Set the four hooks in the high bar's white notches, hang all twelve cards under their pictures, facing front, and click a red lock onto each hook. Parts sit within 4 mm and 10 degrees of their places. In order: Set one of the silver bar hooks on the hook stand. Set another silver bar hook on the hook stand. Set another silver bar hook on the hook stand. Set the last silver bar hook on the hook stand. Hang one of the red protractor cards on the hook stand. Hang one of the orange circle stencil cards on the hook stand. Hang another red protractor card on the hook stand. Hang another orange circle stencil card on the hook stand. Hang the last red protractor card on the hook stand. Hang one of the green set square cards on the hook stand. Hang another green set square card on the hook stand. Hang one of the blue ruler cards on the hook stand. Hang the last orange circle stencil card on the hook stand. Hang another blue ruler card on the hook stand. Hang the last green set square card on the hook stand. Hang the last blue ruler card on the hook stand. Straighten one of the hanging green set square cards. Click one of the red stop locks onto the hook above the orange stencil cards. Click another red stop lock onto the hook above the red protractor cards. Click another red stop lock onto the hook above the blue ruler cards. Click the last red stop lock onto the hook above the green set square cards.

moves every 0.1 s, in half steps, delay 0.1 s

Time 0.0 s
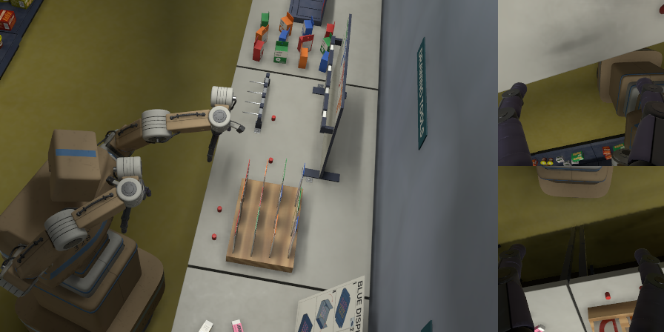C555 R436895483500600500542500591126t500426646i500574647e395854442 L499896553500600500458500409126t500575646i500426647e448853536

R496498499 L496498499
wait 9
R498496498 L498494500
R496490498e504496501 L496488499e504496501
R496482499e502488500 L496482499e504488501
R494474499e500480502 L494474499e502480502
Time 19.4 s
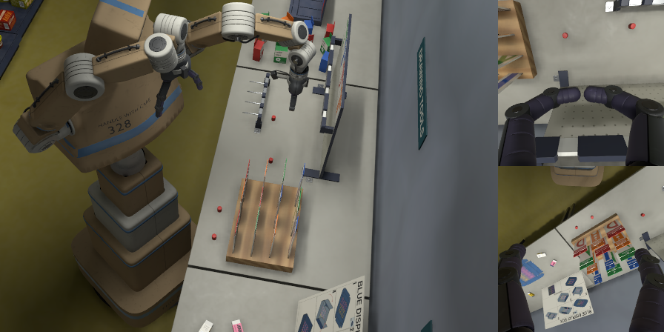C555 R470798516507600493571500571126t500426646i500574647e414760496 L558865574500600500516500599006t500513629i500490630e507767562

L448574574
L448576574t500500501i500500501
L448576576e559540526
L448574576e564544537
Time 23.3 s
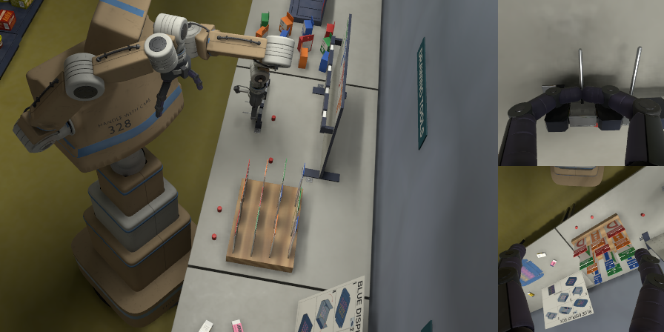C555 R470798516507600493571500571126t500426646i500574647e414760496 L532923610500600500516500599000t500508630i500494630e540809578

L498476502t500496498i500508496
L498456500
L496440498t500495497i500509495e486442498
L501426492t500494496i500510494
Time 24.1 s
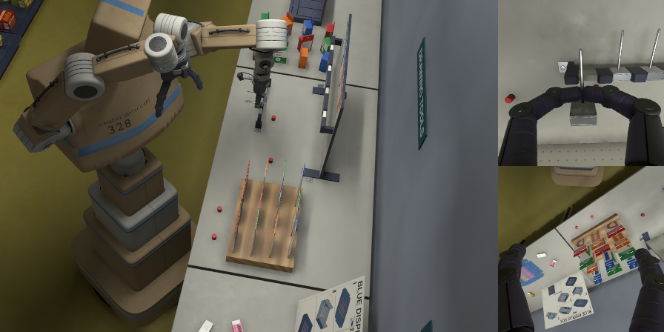C555 R470798516506600493571500571126t500426646i500574647e414760496 L534901606500600500516500599000t500508630i500495631e532789574

L540406443i500514491
L545412433t500491494i500514490
L547420430e439456474
L552424424t500490493i500516489
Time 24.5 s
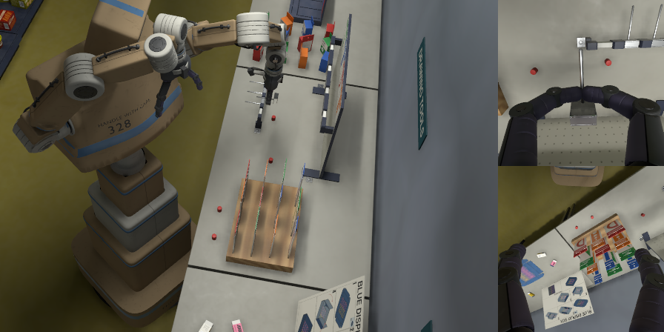C555 R470798516507600493571500571126t500426646i500574647e414760496 L543883594500600500516500599000t500508630i500495631e518775564

L552428424
L555426420t500489493i500517488
L550428422t500489492i500518487
L548432428
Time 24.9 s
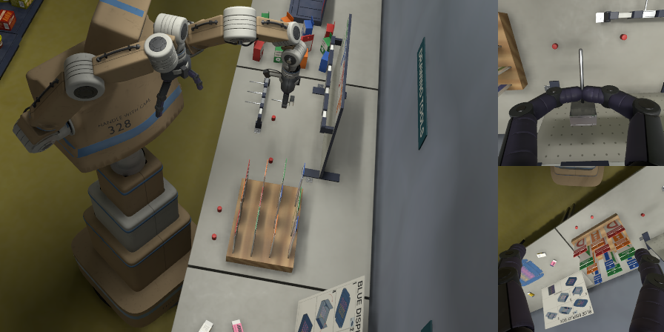C555 R470798516507600493571500571126t500426646i500574647e414760496 L555868578500600501516499599000t500508630i500494631e508769561

L543438435t500488491i500519485
L532454452
L518468470t500487490i500521484
L508482485
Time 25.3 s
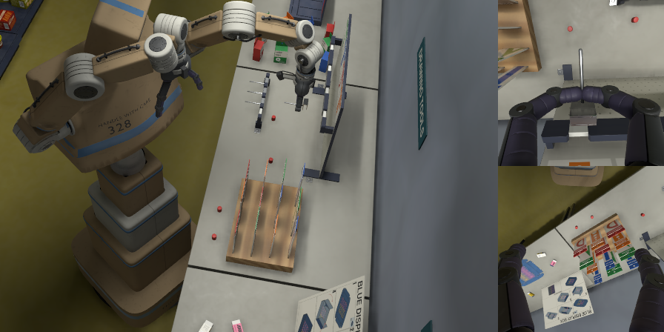C555 R470798516507600493571500571126t500426646i500574647e414760496 L563857566500600501516499599000t500508630i500494631e507767563

Lt500486490i500522483
hold
Lt500485489i500523481
L498498500
L510498497
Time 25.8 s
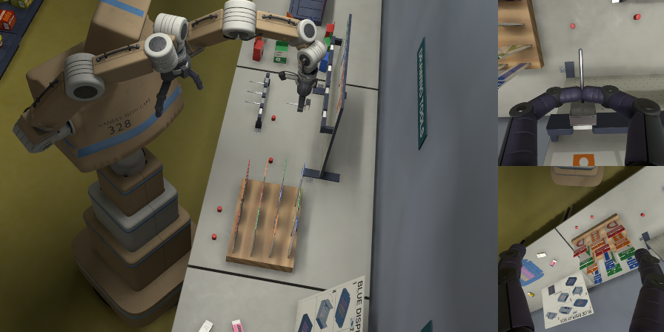C555 R470798516507600493571500571126t500426646i500574647e414760496 L564856565500600500516500599000t500508630i500494631e508766564

L525500493
L546504490
L558508489
L552510491500498498500
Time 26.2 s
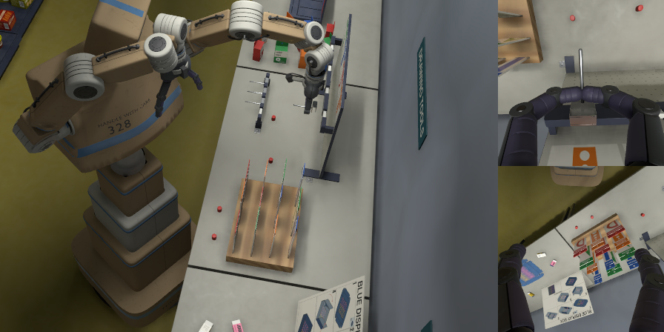C555 R470798516507600493571500571126t500426646i500574647e414760496 L571857563500600500516500599000t500508630i500494631e513769566

L535512492
L515510496
L502506498
L500502498
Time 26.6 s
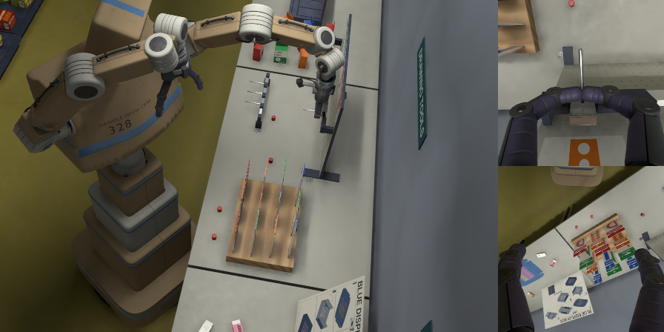C555 R470798516507600493571500571126t500426646i500574647e413760496 L579860562500600501515499599000t500508630i500494631e520774569

hold
L502498500
L502498500
L500500500
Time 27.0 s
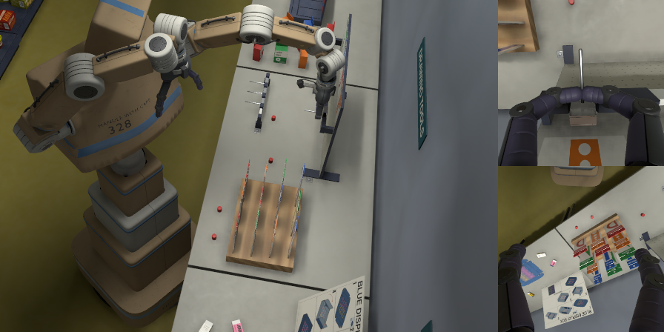C555 R470798516507600493571500571126t500426646i500574647e413760496 L579861562500600500515499599000t500508630i500494631e521775569

L498506500
L498518500e511520489
L498526500
L498524500
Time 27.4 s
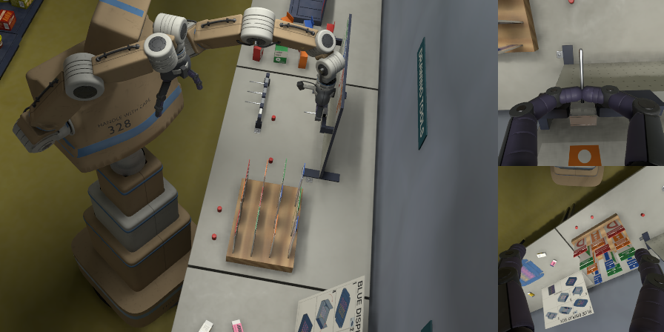C555 R470798516507600493571500571126t500426646i500574647e414760496 L580863562500600501515499599000t500508630i500494631e522776568

L498516502
hold
L496500499
hold
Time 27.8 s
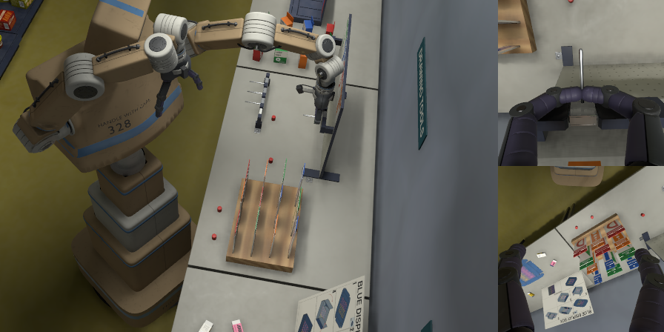C555 R470798516507600493571500571126t500426646i500574647e414760496 L580867562501600500515500599000t500508630i500494631e523779567

hold
Lt500489492i500519486
Lt500496498i500507496
Lt500501500i500499500
Lt500503500i500497500
Lt500506500i500494500
Lt500509500i500489500
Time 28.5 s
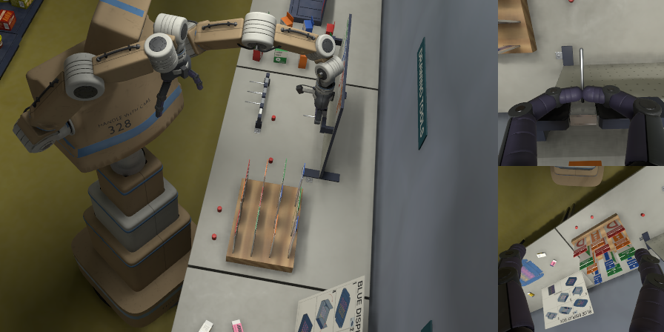C555 R470798516507600493571500571126t500426646i500574647e414760496 L580867562501600500515500599000t500510630i500493631e522778566

Lt500505500i500492500
L496496501
hold
hold
L496496501
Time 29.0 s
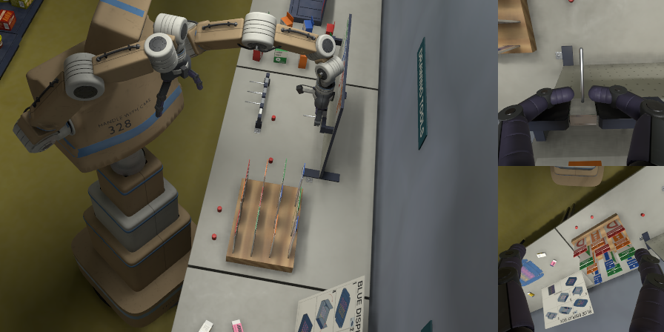C555 R470798516507600493571500571126t500426646i500574647e413760496 L580867562500600500515500599015t500516630i500485631e522778566

L496486501
L494474501
L489464507
L478460517
L456474541
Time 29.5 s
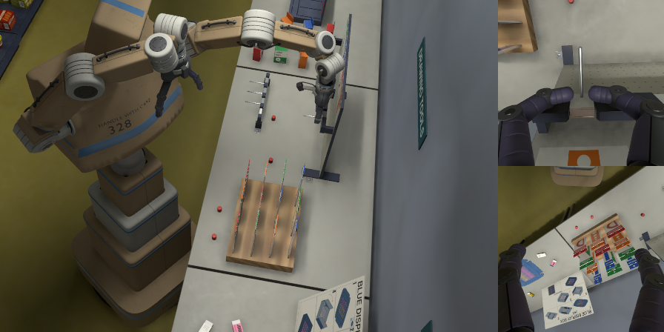C555 R470798516507600493571500571126t500426646i500574647e413760496 L579863562501600500515500599015t500516630i500485631e521776567

L438494560
L428514575
L427526579
L433544582
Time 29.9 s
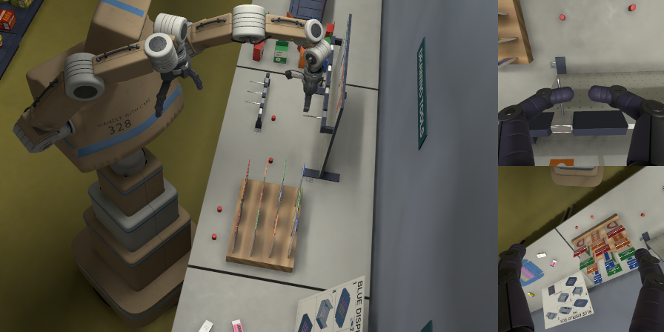C555 R470798516507600493571500571126t500426646i500574647e413760496 L569861573501600500515500599015t500516630i500485631e514770565

L441558581
L445568584
L447568582
L450568578
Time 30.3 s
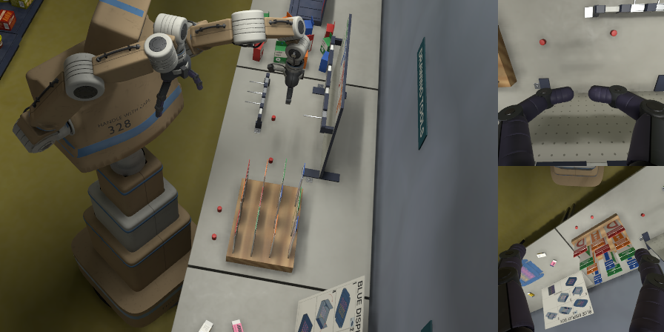C555 R470798516506600493571500571126t500426646i500574647e414760496 L556873590501600500515500599015t500516630i500485631e516773563

L447568580
L447570580500502500500e558542550
L447570580
L450568578
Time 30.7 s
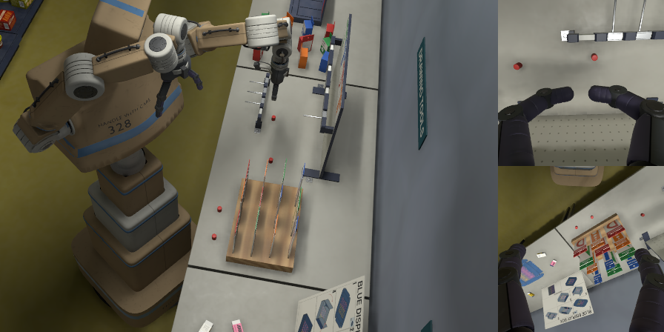C555 R470798516507600493571500571126t500426646i500574647e414760496 L546888607500600500516500599015t500516630i500485631e526781570

L452564576
L462548558
L473530539
L484512518
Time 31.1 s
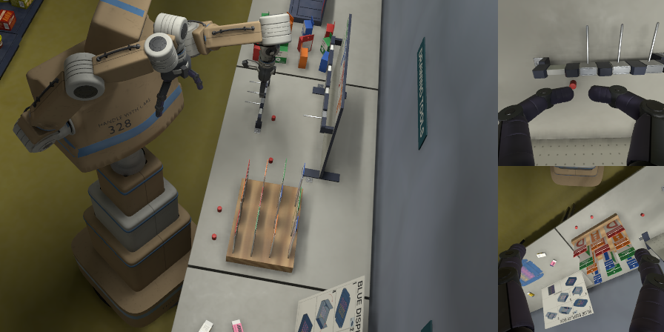C555 R470798516507600493571500571126t500426646i500574647e413760496 L537902621500600499516501599015t500516630i500485631e537792584

hold
L496498499
hold
hold
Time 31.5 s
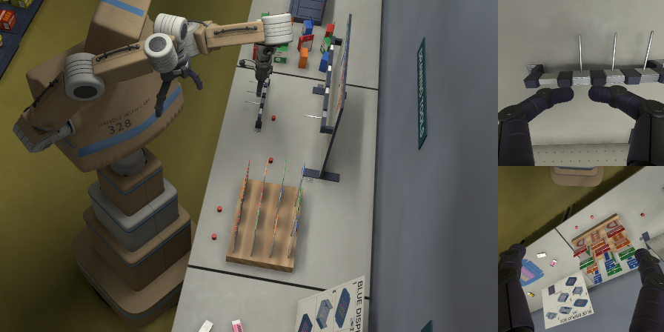C555 R470798515507600493571500571126t500426646i500574647e413760496 L536904624500600500516500599015t500516630i500485631e538794586

L496506501
L494518501
L492536501
L490550501
